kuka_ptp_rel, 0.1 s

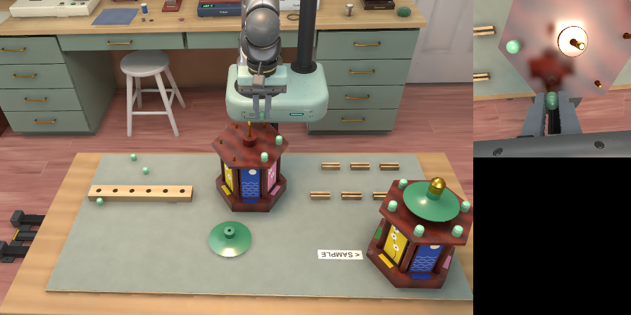R joints 13 -3 14 131 1 52 1, 366 8 214, 0 -1 -100, 0 -100 1, 15. Torso joints 519. Camera 1188 8 820, -74 -6 -67, -5 100 -4

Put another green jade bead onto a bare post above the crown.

PTP_REL {A1 -0.12, A2 0.15, A3 0.14, A4 0.00, A5 -0.06, A6 -0.16, A7 0.30}
GRIP(0.0)
